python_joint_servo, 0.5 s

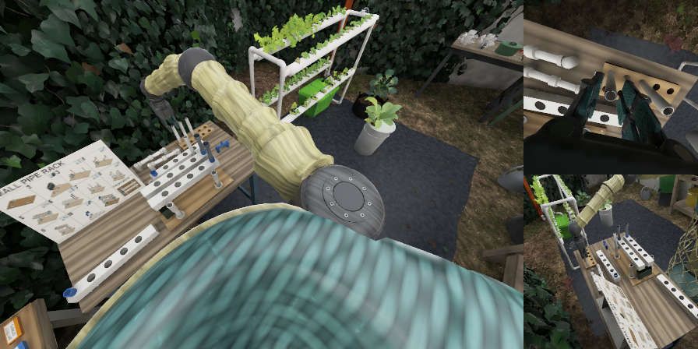R joints 97 19 27 41 -34 -61 9, 1003 -381 154, 0 0 -100, -12 -99 0, 33. Torso joints 796. Base. Camera 94 -58 852, 33 -44 -83, -80 -60 0
arm.servo_j([1.693, 0.335, 0.472, 0.720, -0.594, -1.062, 0.160])
arm.gripper.move(0.033)
torso.move(0.796)
base.move(0.000, 0.000, 0.000)

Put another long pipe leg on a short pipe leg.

arm.servo_j([1.671, 0.330, 0.472, 0.705, -0.590, -1.052, 0.155])
